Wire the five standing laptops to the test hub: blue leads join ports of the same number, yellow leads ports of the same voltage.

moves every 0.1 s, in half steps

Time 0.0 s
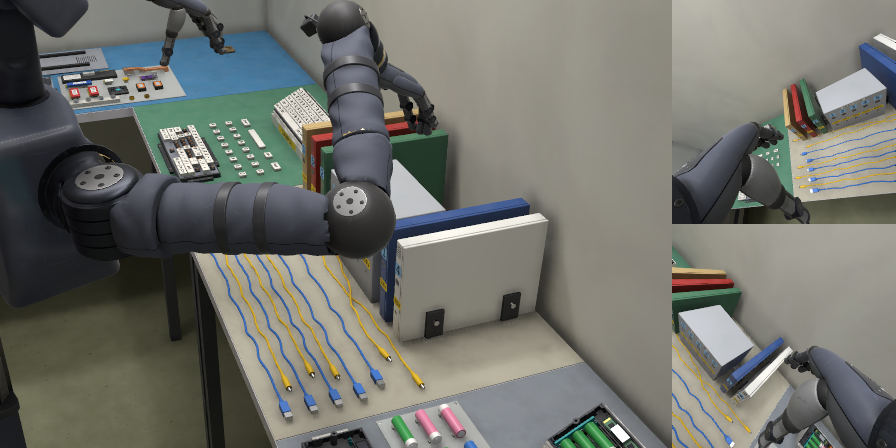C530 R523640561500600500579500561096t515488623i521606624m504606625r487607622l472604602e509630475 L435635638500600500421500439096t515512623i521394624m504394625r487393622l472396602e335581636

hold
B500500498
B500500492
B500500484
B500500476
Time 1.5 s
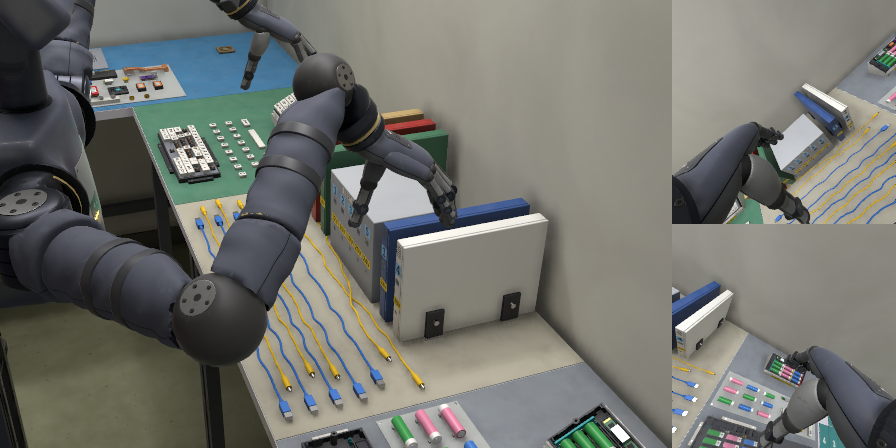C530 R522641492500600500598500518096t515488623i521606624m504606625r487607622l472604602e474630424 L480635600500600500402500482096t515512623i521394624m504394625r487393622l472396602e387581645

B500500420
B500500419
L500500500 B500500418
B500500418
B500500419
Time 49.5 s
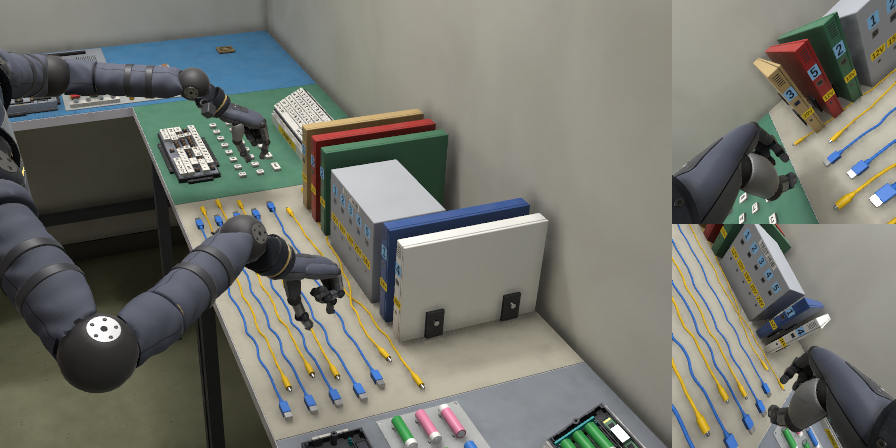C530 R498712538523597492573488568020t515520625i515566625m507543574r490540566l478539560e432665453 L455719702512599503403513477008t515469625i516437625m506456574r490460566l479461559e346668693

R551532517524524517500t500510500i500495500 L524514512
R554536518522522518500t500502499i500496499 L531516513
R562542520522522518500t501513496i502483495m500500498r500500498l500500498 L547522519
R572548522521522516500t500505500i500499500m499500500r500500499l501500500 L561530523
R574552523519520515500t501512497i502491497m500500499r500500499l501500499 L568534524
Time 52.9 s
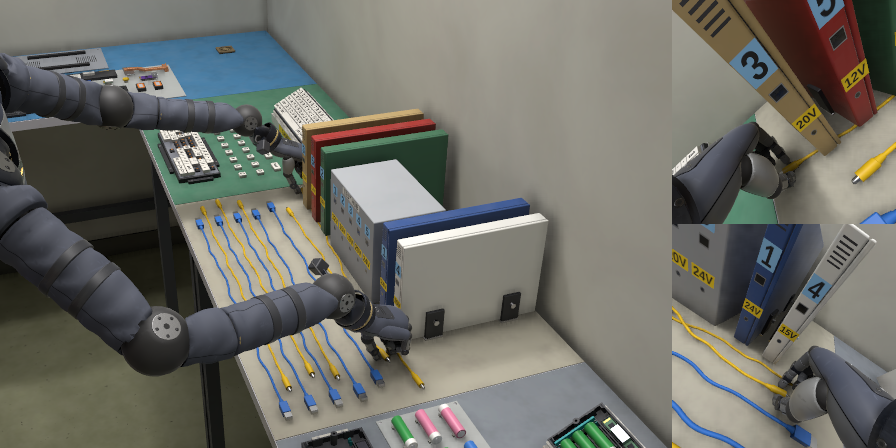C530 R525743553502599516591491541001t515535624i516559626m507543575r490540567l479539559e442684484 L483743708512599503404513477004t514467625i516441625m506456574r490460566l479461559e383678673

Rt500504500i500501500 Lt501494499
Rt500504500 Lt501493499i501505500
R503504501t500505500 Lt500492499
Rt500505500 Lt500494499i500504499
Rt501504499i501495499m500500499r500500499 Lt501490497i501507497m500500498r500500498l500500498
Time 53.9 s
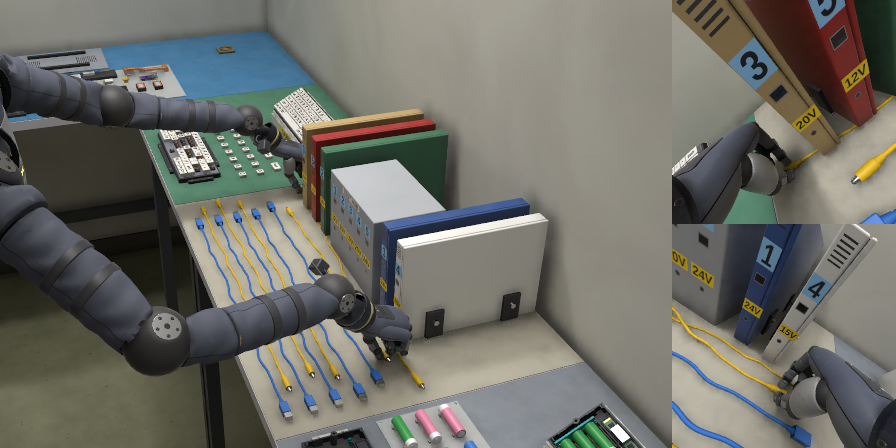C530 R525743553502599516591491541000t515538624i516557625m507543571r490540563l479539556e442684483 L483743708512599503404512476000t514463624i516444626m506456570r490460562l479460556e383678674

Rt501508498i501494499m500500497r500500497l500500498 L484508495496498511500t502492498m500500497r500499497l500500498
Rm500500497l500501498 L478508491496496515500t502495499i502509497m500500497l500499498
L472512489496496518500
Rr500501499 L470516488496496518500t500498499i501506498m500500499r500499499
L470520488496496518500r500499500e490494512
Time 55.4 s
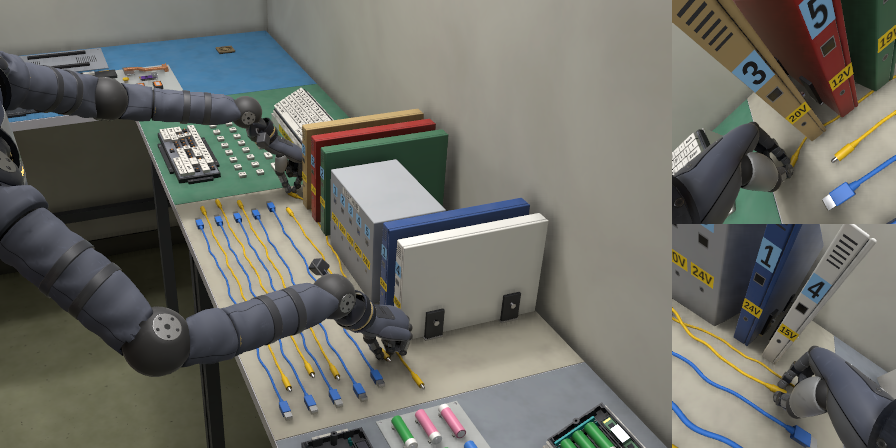C530 R525743553502599517591491541000t515539624i516558626m507544567r490541559l479541553e442684483 L475741705495600498404495471000t515457623i516444626m506456568r490459560l479460555e379675678

L499494503501492497500t500511501i500496499r500502503l501502503
L504484504504484494500t499512501i499492500m500500502r500502504l500502503
L506482504504476494500i499492500m500500502
L504488504503472492500t500504500i499496500m500500502
L503492505503474492500m500500502r500499501l500499501
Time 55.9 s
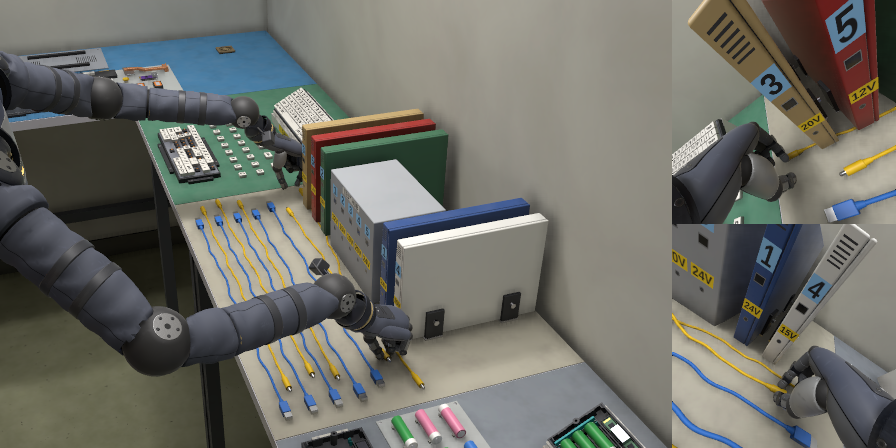C530 R525743553502599516591491541000t515539624i516558626m507544567r490541559l479541553e442684483 L475738706502600501412502453008t515469624i515437625m507456572r491461565l479462558e376675680

L502494504504480494500m500500502r500499501
hold
Lm500500502l500500501
L500500500500500500500
hold
L503502501
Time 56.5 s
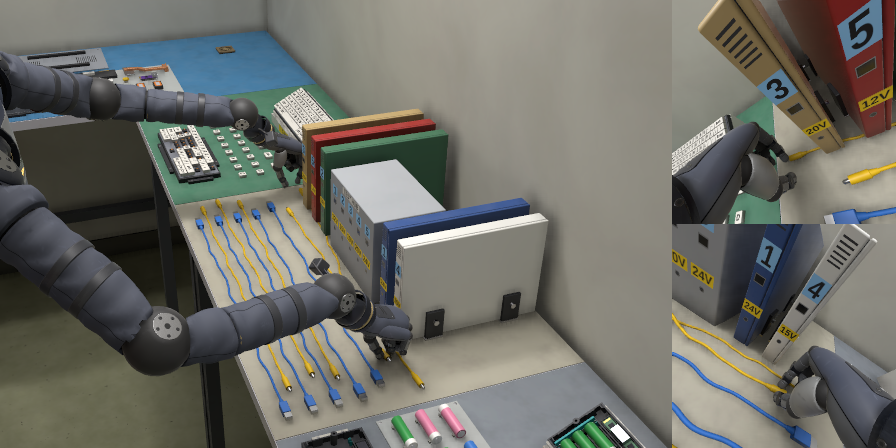C530 R525743553502599516591491541000t515539624i516558626m507544567r490541559l479541553e442684483 L476737707504600502415505448008t515469624i515437625m507456574r491460566l478461560e375676680

L510504502500506500500
L518506504500514500500
L526510507500520500500
L530514510502524499500
L521518505502516499500
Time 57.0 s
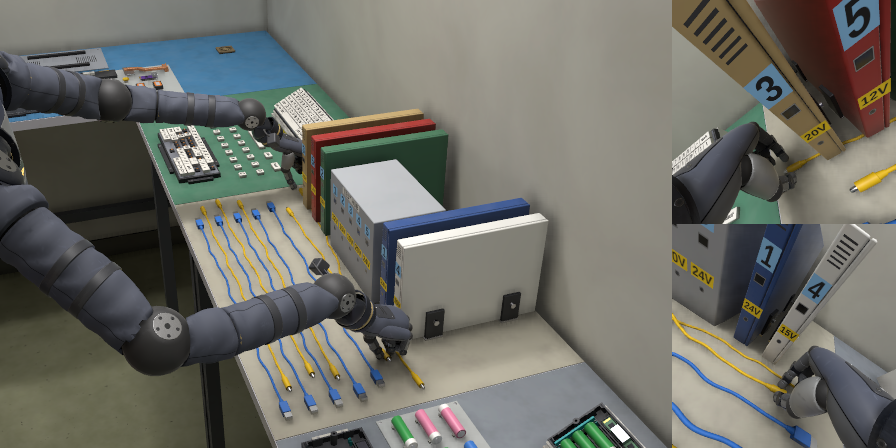C530 R525743553502599516591491541000t515539624i516558626m507544567r490541559l479541553e442684483 L481740708504600502408505462008t515469624i515437625m507456574r491460566l478461560e381675676

L510518502500506500500
L504516498500502500500
L502514499
hold
hold
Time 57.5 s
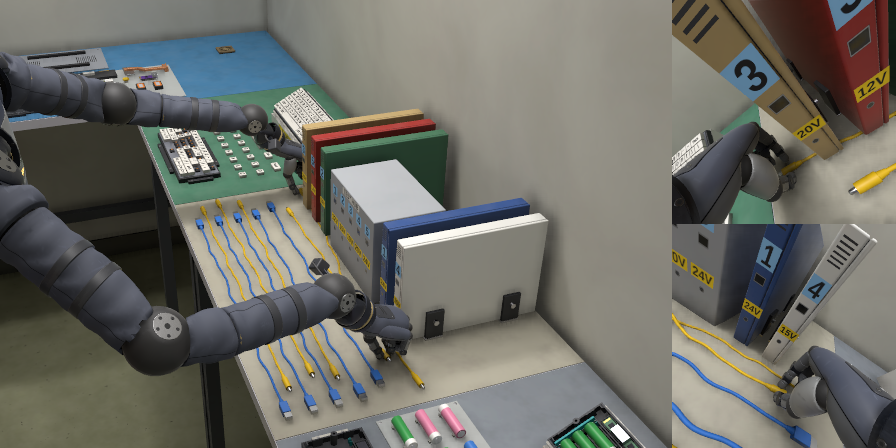C530 R525743553502599516591491541000t515539624i516558626m507544567r490541559l479541553e442684483 L482743708505600502407505463008t515469624i515437625m507456574r491460566l478461560e384676673

L500502500
hold
hold
Lt500501500
hold
hold
L501504502
Lt500501501
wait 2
L500506500t500495500i501505500
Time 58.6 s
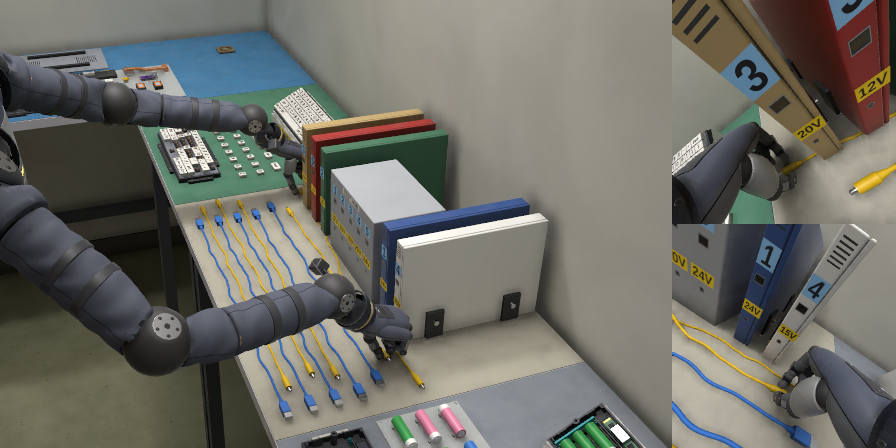C530 R525743553502599516591491541000t515539624i516558626m507544567r490541559l479541553e442684483 L482743708505600502407505463008t515469625i515437625m507456574r491460566l478461560e385676673

L500510500t500494500
Li501505500
Ri501492497l500499501 Lt500492499i500505500
Lt500492499i500505500
Lt500491499i500505500
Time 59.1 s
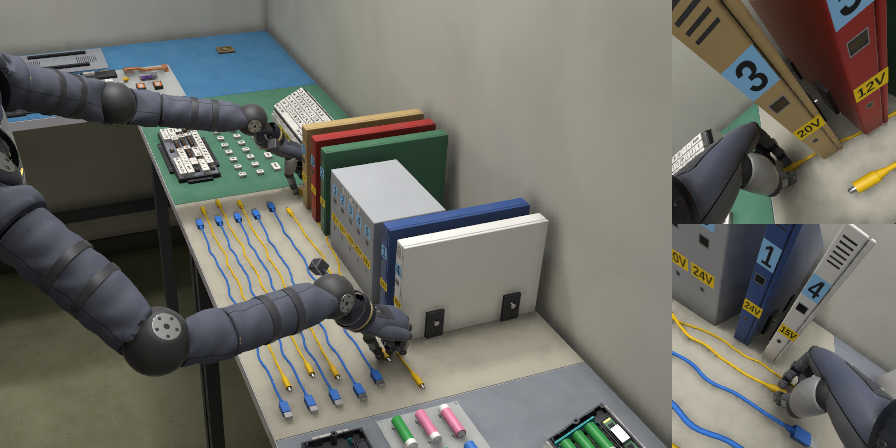C530 R525743553502599517591491541000t515539624i516558626m507544567r490541559l479540554e442684484 L482743708504600502407505463002t515467626i516444626m507456574r491460566l478461560e385676673

Lt500490499
Lt500493498
Lt500490496i501507497m500500499l501499499
Lt501485495i502511496m500500497r500500497l501500497
L501510502t501483494i502512495
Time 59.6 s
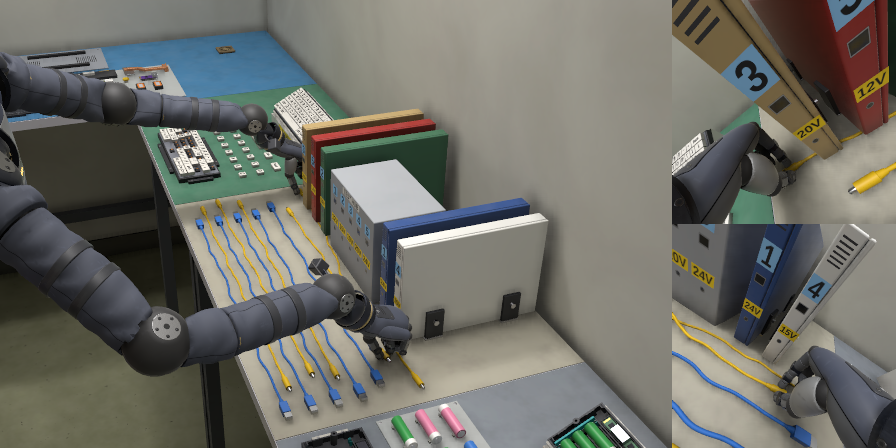C530 R525743553502599516591491541000t515539624i516558625m507544567r490541559l479540554e442684483 L482743708504600502407505463000t515466625i516446626m507456573r491460564l479461558e385676673

L500506500t501483495m500500497l501500497
L497500499500498500500t501485495i502510496m500500497r499500497l501500497
L493498499500494500500t501489497i501507498m500500497
L487498497499490498500t501491497i501509497m500500497r500500497l500499498
L481498494499484498500
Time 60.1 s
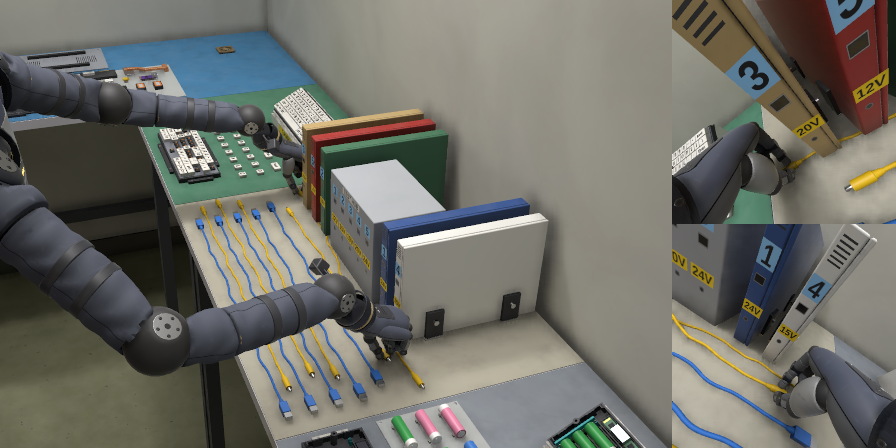C530 R525743553502599516591491541000t515539624i516558625m507544567r490541559l479540554e442684483 L480743707505600502410505458000t515463625i516444626m507456568r490460560l479460554e381676675

L477500494500480500500t501492498m500500498r500499499
L475498495501480502500
R501504502 L474500493501480502500
L474504493500484500500t499495499
R500504500 L479506493498488501500t500494498i501505498r500499500e480500510
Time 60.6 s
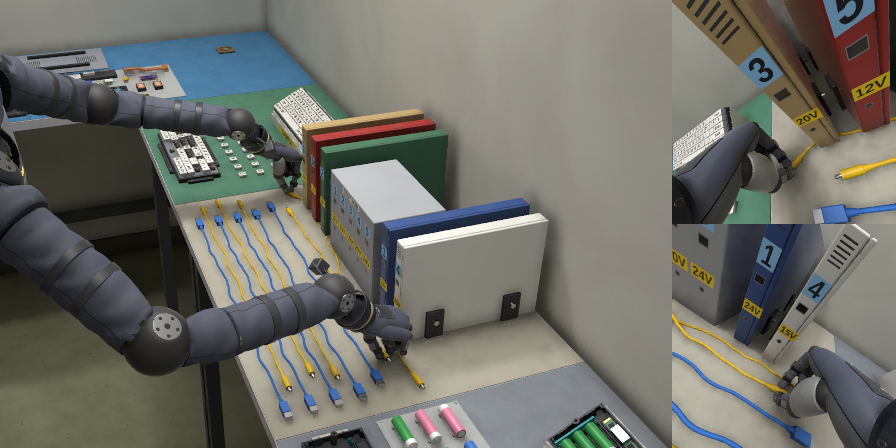C530 R525743553502599516591491541000t515539624i516558625m507544567r490541559l479540554e442684484 L473742705505600503418506443000t516459624i517448625m507456567r490459560l479460554e373679679

L486506494499492503500
L491506496t500495498
hold
hold
L499506498
Lt500499499i501504499
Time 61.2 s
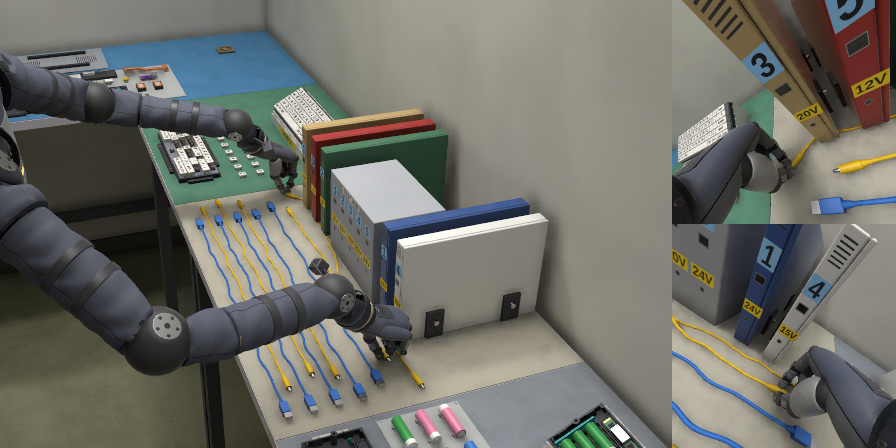C530 R525743553502599516591491541000t515539624i516558625m507544567r490541559l479540554e442684483 L472742705505600503420506440000t516458624i517447625m507456567r490459560l479460554e371678680

Lm500500501
L499504498498500501500i500503499l500500501
L501498497497496499500t500501500i500501499m500500502r500500502
L503492496496490496500t499505501i499496500m500501505l501501502
L513490494491482491500t499508501i499492500m500500505l501502503
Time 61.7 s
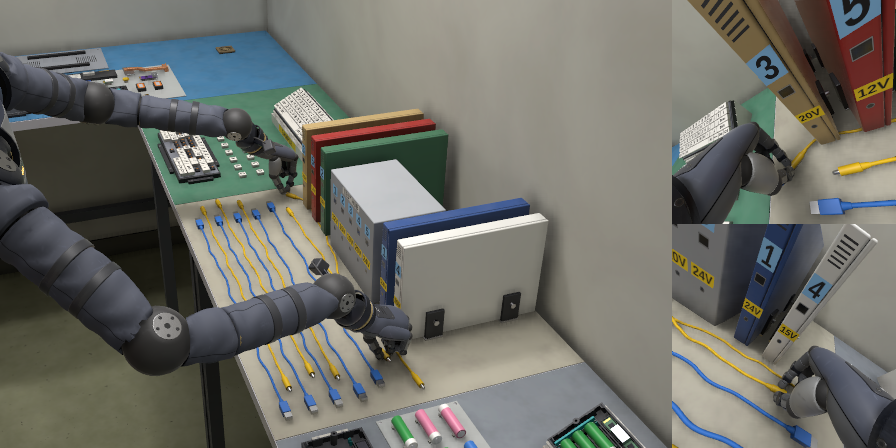C530 R525743553502599516591491541000t515539624i516558625m507544567r490541559l479540554e442684483 L472741704506600502422506437000t516461624i516446625m507456569r490459561l479460555e371678680

L521492489486476489500m499500505r499500502
L528498484485474487500l500500502
L529504486487474488500r500500502l500500502
L521514489492482493500r500500502
L513518494496492496500r500500502l500500501
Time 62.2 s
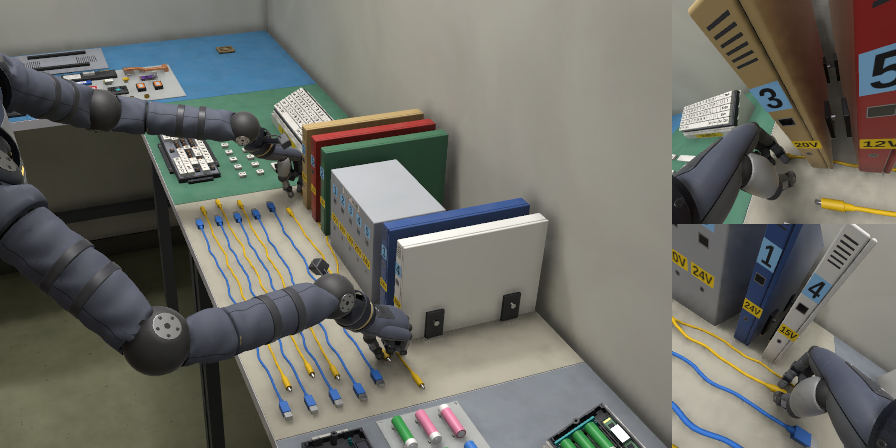C530 R525743553502599516591491541000t515539624i516558625m507544567r490541559l479540554e442684483 L478741701517598493438505421005t515467624i516440625m506456574r490459564l479462559e376681676

L505518497l500499501
L502516499r500501501
Lr500501501
hold
Li499498501
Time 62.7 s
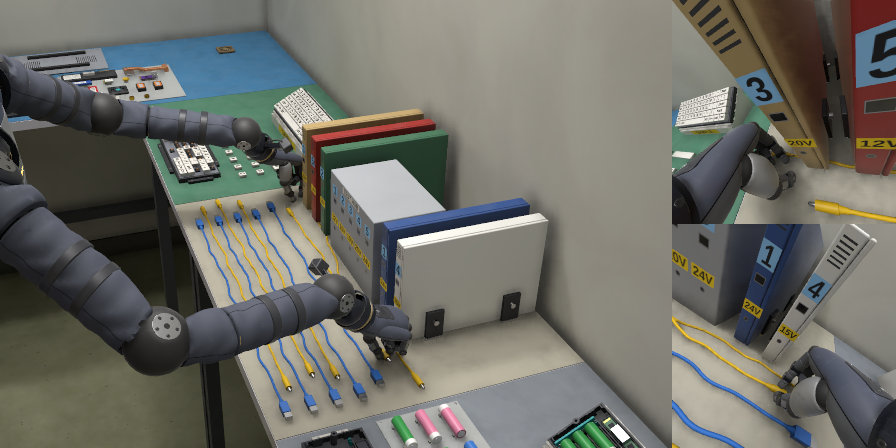C530 R525743553502599516591491541000t515539624i516558625m507544567r490541559l479540554e442684483 L479743700518598492439505421004t515467624i516440625m506456574r490460566l479461560e377682675

Lt500501500
hold
hold
hold
L501510502t500497500i500504500
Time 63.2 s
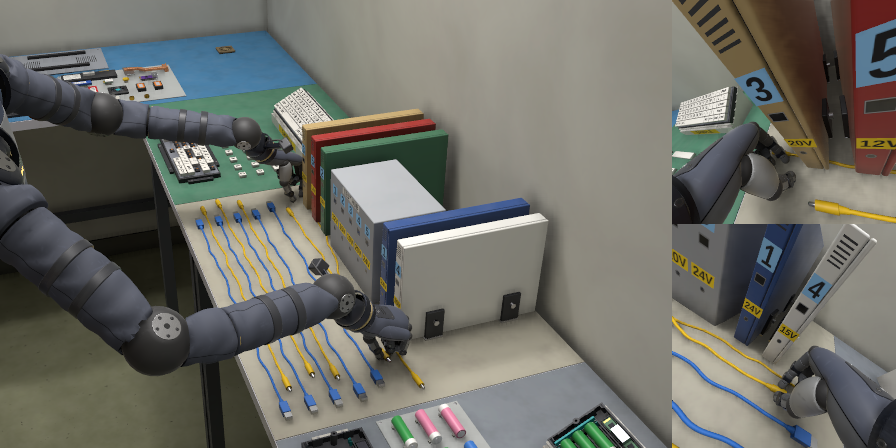C530 R525743553502599516591491541000t515539624i516558625m507544567r490541559l479540554e442684483 L479743700518598492439505421005t515467624i515439626m506456574r490460566l479461560e377682675

L501512502t500496500i501506500
R503504501 L500514500i501506500
Lt500495500i501506500
L501516502t501495500i501506500
Lt501495500
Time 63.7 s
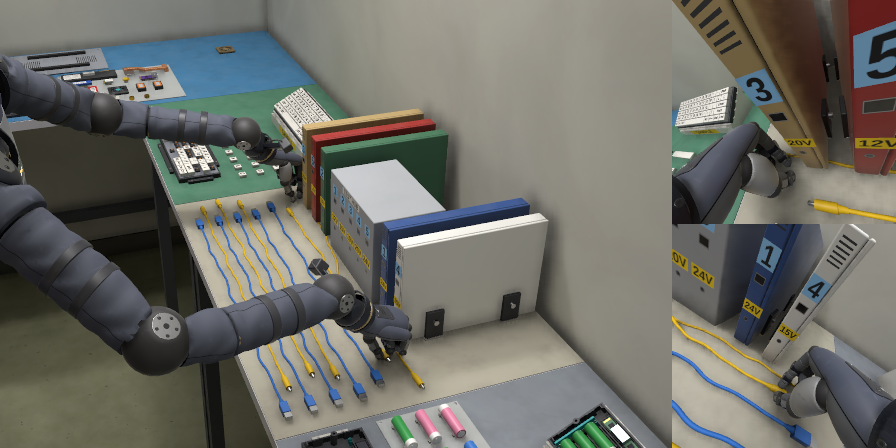C530 R525743553502599517591491541000t515539624i516558625m507544567r490541559l479540554e442684484 L479743700518598492439505421000t514466625i517446626m506456574r490460566l479461560e377682674

Lt500493499i500503499
L502518504t501492499
Lt501492499
Lt501493498i500501500
Li500500501
Lt501493498i500501500
Lt502480494i502513495m501500497r500500497l500500497
